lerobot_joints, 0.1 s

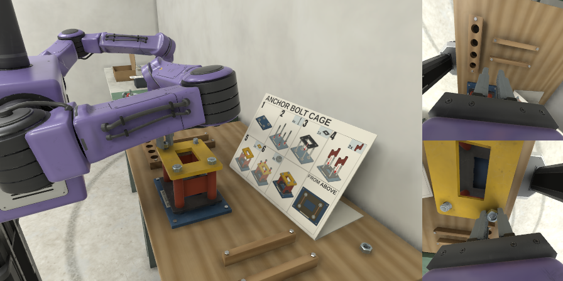R joints 99 9 85 104 66 102 137, 367 70 169, 0 0 -100, -97 -26 0, 23. L joints 127 67 58 112 -43 -106 -21, 460 306 212, 0 0 -100, 100 -9 0, 20. Torso joints 745. Base. Camera 145 -677 538, 41 80 -43, 89 -46 -1
{"right_j1.pos": 99.0, "right_j2.pos": 9.4, "right_j3.pos": 85.3, "right_j4.pos": 103.8, "right_j5.pos": 65.8, "right_j6.pos": 102.5, "right_j7.pos": 136.7, "right_grip.pos": 25, "left_j1.pos": 126.6, "left_j2.pos": 67.3, "left_j3.pos": 58.4, "left_j4.pos": 112.3, "left_j5.pos": -43.0, "left_j6.pos": -105.9, "left_j7.pos": -21.0, "left_grip.pos": 21, "t1.pos": 744.9, "forward.pos": 0.0, "left.pos": 0.0, "turn_left.pos": 0.0}

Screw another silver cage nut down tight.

{"right_j1.pos": 99.5, "right_j2.pos": 9.3, "right_j3.pos": 84.9, "right_j4.pos": 103.8, "right_j5.pos": 66.5, "right_j6.pos": 101.8, "right_j7.pos": 130.8, "right_grip.pos": 0, "left_j1.pos": 126.6, "left_j2.pos": 67.4, "left_j3.pos": 58.4, "left_j4.pos": 112.4, "left_j5.pos": -43.0, "left_j6.pos": -106.0, "left_j7.pos": -21.0, "left_grip.pos": 21, "t1.pos": 744.8, "forward.pos": 0.0, "left.pos": 0.0, "turn_left.pos": 0.0}
